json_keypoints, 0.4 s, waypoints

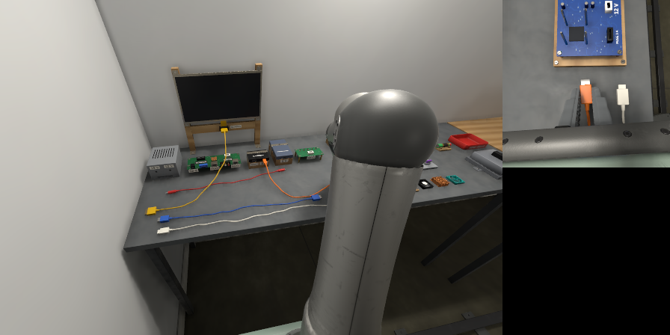R 475 -308 51, 4 -49 -87, -100 -8 0, 15. Base. Head -10 40. Camera 16 135 540, 75 -13 -64, -17 -99 0
{"arm": {"points": [470.2, -249.4, 155.0, 492.0, -307.1, 50.7, 457.5, -309.8, 50.7]}, "base": [0.0, 0.0, 0.000], "head": [-0.173, 0.699]}

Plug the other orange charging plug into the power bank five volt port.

{"arm": {"points": [475.9, -190.7, 179.6, 514.8, -236.5, 75.2, 497.7, -246.7, 75.3]}, "base": [0.0, -0.1, 0.000]}
